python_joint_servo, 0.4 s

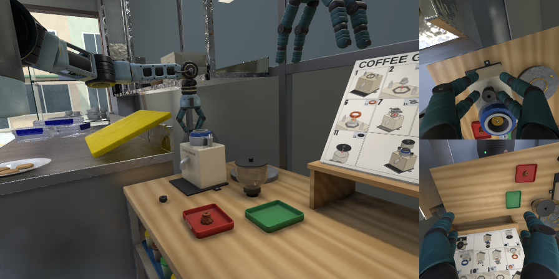R joints 98 12 -74 57 -93 109 136, 564 -78 389, 0 0 -100, 0 100 0, 112, tips 19 -66 131, 19 66 131, -19 66 131, -19 -66 131. L joints 68 63 -64 65 -106 91 -7, 521 516 204, 1 8 -100, 99 -12 0, 33, tips 19 25 131, 19 -25 131, -19 -24 131, -19 24 131. Torso joints 738. Base. Camera 256 -387 324, 35 92 -18, 93 -36 -6
right.servo_j([1.715, 0.207, -1.296, 0.994, -1.619, 1.903, 2.369])
right.gripper.move(0.112)
right.move_thumb(0.019, -0.066, 0.131)
right.move_index(0.019, 0.066, 0.131)
right.move_middle(-0.019, 0.066, 0.131)
right.move_ring(-0.019, -0.066, 0.131)
left.servo_j([1.190, 1.101, -1.121, 1.140, -1.851, 1.582, -0.126])
left.gripper.move(0.033)
left.move_thumb(0.019, 0.025, 0.131)
left.move_index(0.019, -0.025, 0.131)
left.move_middle(-0.019, -0.024, 0.131)
left.move_ring(-0.019, 0.024, 0.131)
torso.move(0.738)
base.move(0.000, 0.000, 0.000)

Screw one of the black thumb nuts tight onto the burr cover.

left.servo_j([1.159, 1.094, -1.071, 1.142, -1.851, 1.666, 0.848])
left.gripper.move(0.032)
left.move_thumb(0.019, 0.024, 0.131)
